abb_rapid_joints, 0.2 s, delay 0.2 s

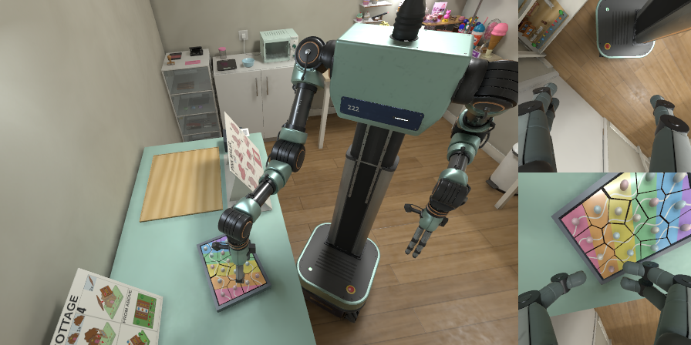R joints 32 -3 64 -2 -96 154, 585 -216 114, 1 0 -100, -89 -46 0, 44, tips 0 -32 131, 12 30 132, -12 28 131. L joints -46 6 135 6 -88 1, 173 243 85, 0 -3 -100, -100 7 0, 126, tips 0 75 145, 12 -74 147, -12 -74 147. Torso joints 869. Base. Camera 891 80 930, -60 -41 -69, -52 85 -5
T_ROB_R: MoveAbsJ [32.2,-2.6,64.1,-2.5,-95.9,153.8], vmax, fine, tool0;
T_ROB_R: g_MoveTo 44.3;
T_ROB_R: Set_thumb [0.0,-32.2,131.3];
T_ROB_R: Set_index [11.5,30.5,131.9];
T_ROB_R: Set_middle [-11.5,27.9,131.4];
T_ROB_L: MoveAbsJ [-46.5,6.5,135.1,6.3,-88.5,0.7], vmax, fine, tool0;
T_ROB_L: g_MoveTo 126.1;
T_ROB_L: Set_thumb [0.0,75.1,145.4];
T_ROB_L: Set_index [11.5,-74.1,146.5];
T_ROB_L: Set_middle [-11.5,-74.1,146.5];
Set_torso [869.4];
Set_base [0.0,0.0,0.0];

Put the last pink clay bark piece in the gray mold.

T_ROB_R: MoveAbsJ [33.2,-4.2,65.6,-3.8,-98.7,154.3], vmax, fine, tool0;
T_ROB_R: g_MoveTo 50.0;
T_ROB_R: Set_thumb [0.0,-34.2,131.5];
T_ROB_R: Set_index [11.5,33.3,131.8];
T_ROB_R: Set_middle [-11.5,32.8,132.1];
T_ROB_L: MoveAbsJ [-46.5,6.6,135.1,6.4,-88.4,0.8], vmax, fine, tool0;
